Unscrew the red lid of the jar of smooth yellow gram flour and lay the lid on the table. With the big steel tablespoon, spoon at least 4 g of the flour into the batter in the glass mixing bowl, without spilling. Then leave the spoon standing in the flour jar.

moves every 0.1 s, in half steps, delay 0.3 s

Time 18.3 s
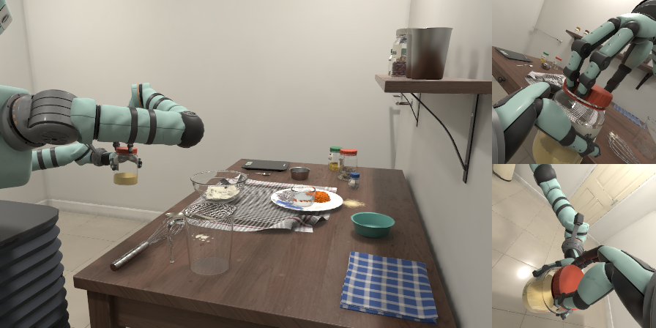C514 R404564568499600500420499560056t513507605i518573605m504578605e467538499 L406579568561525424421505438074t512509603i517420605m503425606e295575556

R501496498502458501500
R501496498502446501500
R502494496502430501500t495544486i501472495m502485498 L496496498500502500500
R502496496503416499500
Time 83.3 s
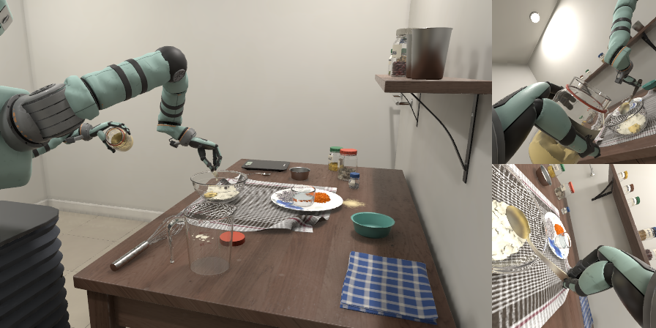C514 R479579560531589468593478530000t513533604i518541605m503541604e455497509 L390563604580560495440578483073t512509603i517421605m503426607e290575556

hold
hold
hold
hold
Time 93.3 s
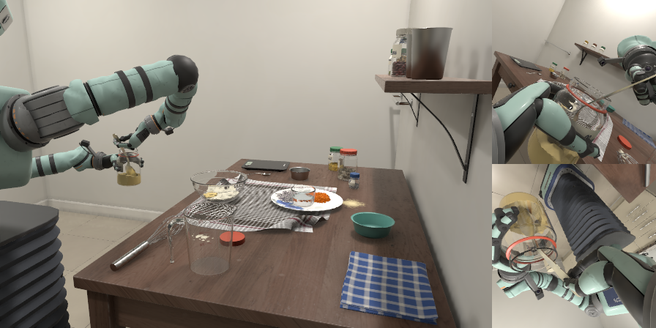C514 R401558563408512536478562425000t513534604i518541605m503540604e464503501 L407580573571518432430510429073t511509603i517420605m503426607e295580552

hold
hold
hold
hold
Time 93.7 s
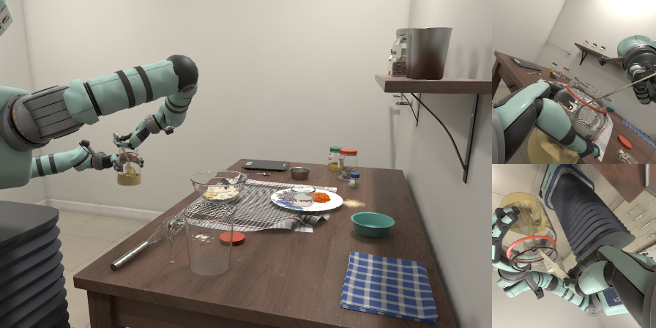C514 R401557563408512536478562424000t513534604i518541605m503540604e464502501 L407580573571518432430510429073t511509603i517420605m503426607e295580552

hold
hold
hold
hold
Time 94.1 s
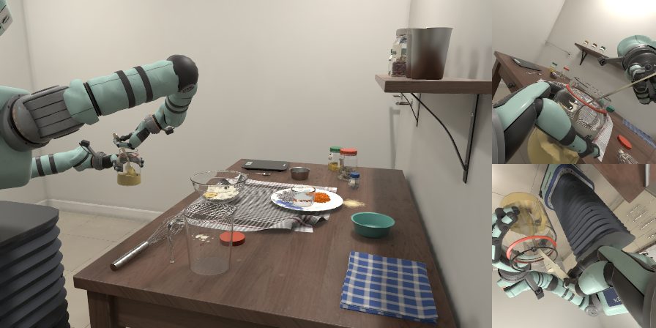C514 R401557563408512536478562424000t513534604i518541605m503540604e464502501 L407580573571518432430510429073t511509603i517420605m503426607e295580552

Rt501524488i498483491m501493496
Rt500504499i500497499m500499500
Rt500499500i500501500m500501500
Rt500499500i500501500m501501500
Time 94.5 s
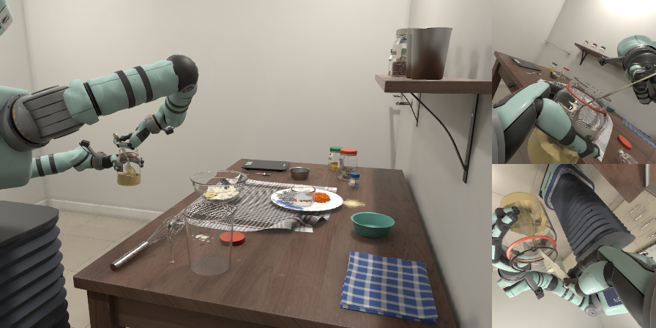C514 R401557563408512536478562424000t513534604i518541605m503540604e464503501 L407580573571518432430510429073t511509603i517420605m503426607e295580552

Rt500499499i500501500m500502499
Rt500499499i500503500m500503499
Rt500494499i500513500m500509500
Rt500487499i500516498m500514501
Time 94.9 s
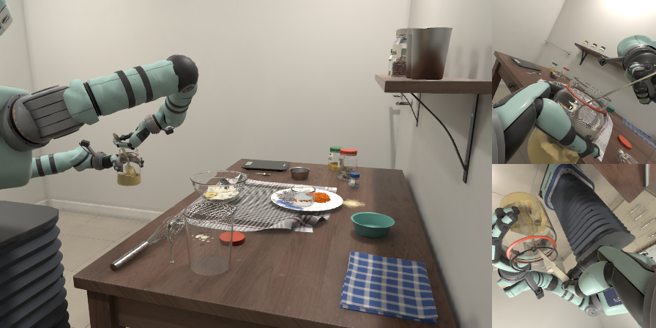C514 R401557563408512536478562424000t513530605i518542605m502542604e464503501 L407580573571518432430510429073t511509603i517420605m503426607e295580552

Rt499483500i500518498m500518502
Rt499482500i500520499m501519501
Rt500482501i500520501m501519501
Rt500482500i500519501m501519500
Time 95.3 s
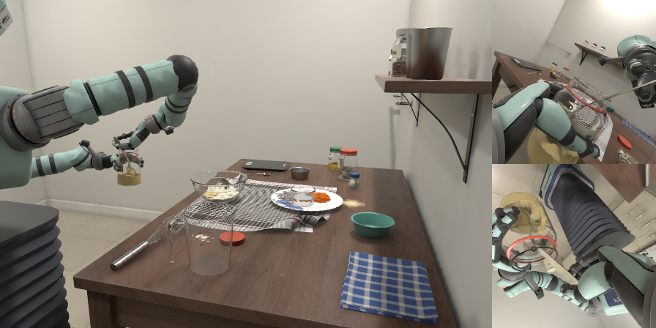C514 R401557563408512536478562424017t513523604i518552605m502552604e464502501 L407580573571518432430510429073t511509603i517420605m502426607e295580552

Rt500483500i500518500m501519500
Rt500485499i500513500m500517500
Ri500509499
Ri500505499m500506500
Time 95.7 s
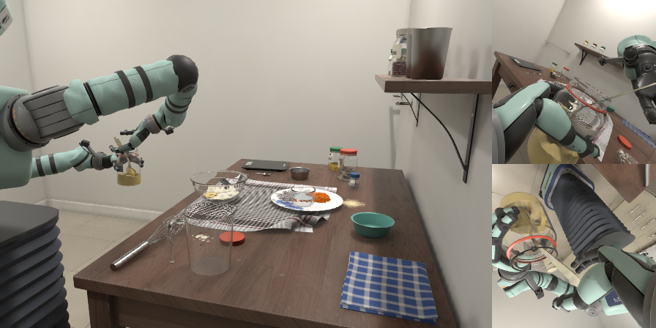C514 R401557563408512536478562424056t513504605i518574605m503572605e464502501 L407580573571518432430510429073t511509603i517420605m502426607e295580552

hold
hold
hold
hold
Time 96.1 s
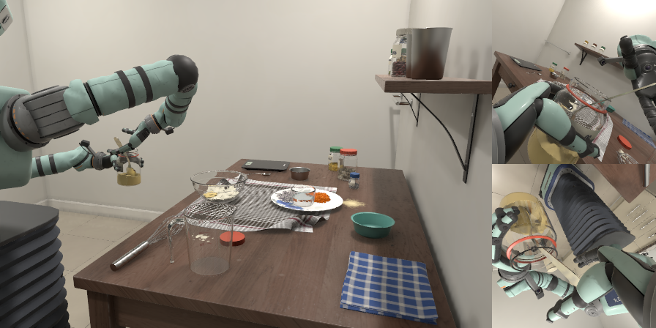C514 R401557563408512536478562424080t513490603i518589604m503589605e464502501 L407580573571518432430510429073t511509603i517420605m502426607e295580552

hold
hold
hold
hold
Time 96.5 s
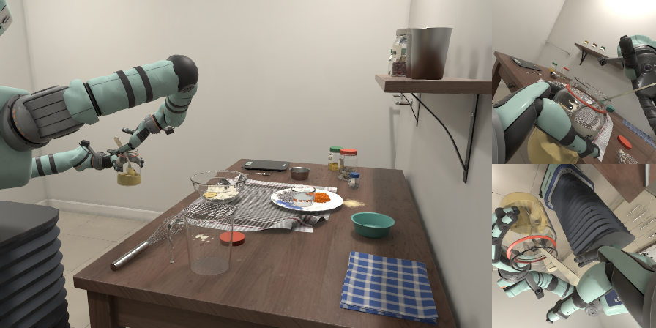C514 R401557563408512536478562424080t513489603i518589604m503590605e464502501 L407580573571518432430510429073t511509603i517420605m502426607e295580552

hold
hold
hold
hold
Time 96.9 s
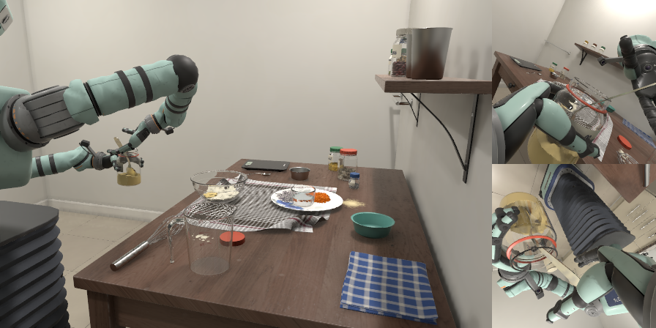C514 R401557563408512536478562424080t513489603i518589604m503590605e464502501 L407580573571518432430510429073t511509603i517420605m502426607e295580552

hold
hold
hold
Lt504457501
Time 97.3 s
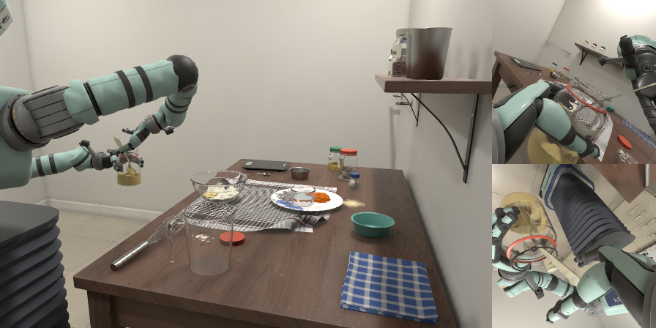C514 R401557563408512536478562424080t513489603i518589604m503590605e464502501 L407580573571518432430510429073t511509603i517420605m502426607e295580552

hold
hold
hold
hold
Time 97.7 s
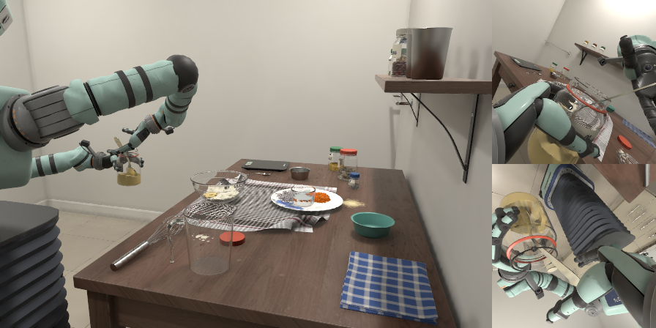C514 R401557563408512536478562424080t513489603i518589604m503590605e464502501 L407580573571518432430510429073t511509603i517420605m502426607e295580552

hold
hold
hold
hold
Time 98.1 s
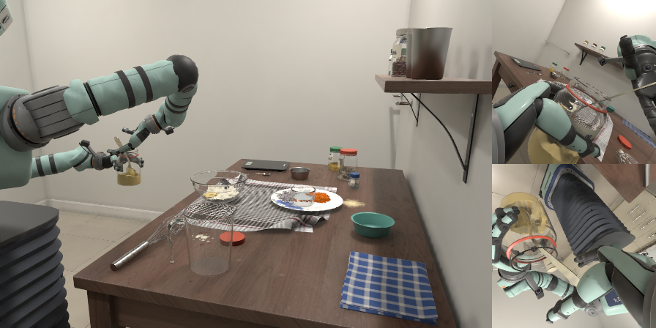C514 R401557563408512536478562424080t513489603i518589604m503590605e464502501 L407580573571518432430510429073t512509603i517420605m502426607e295580552

hold
hold
hold
hold
